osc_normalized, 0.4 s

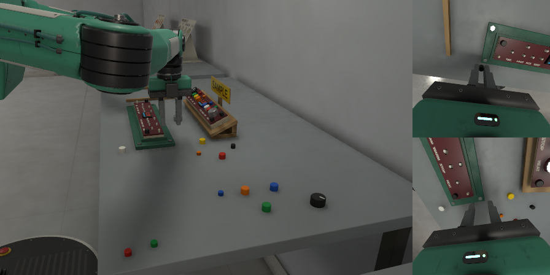R 526 -149 872, 0 0 -100, 100 -1 0, 31. L 439 239 878, 0 0 -100, 0 -100 0, 12. Base. Camera 374 -1029 1179, 26 89 -37, 96 -28 0

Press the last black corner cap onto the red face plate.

[0.510, -0.223, -0.009, -0.003, -0.004, 0.013, 0.43, 0.140, -0.230, -0.003, 0.000, 0.000, 0.000, 1.00, 0.000, 0.000, 0.000]
